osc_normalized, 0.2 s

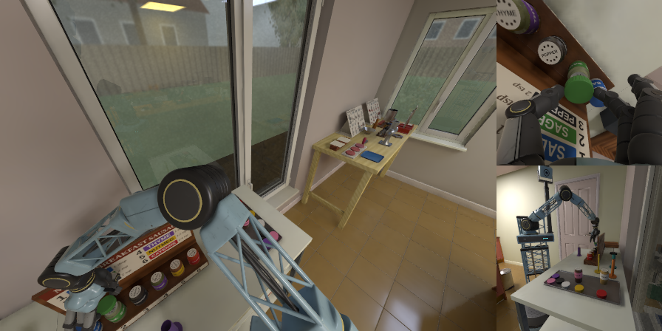R 143 776 165, -4 11 -99, -100 -7 3, 51, tips 0 -39 176, 30 94 176, 0 36 178, -30 94 177. Base. Camera 27 219 929, 81 14 -57, 17 -99 0

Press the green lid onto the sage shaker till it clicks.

[0.000, 0.000, 0.000, 0.000, 0.000, 0.000, 0.52, 0.000, 0.000, 0.000, 0.000, 0.000, 0.000, 0.000, 0.000, 0.000, 0.000, 0.000, 0.000, 0.000, 0.000, 0.000]
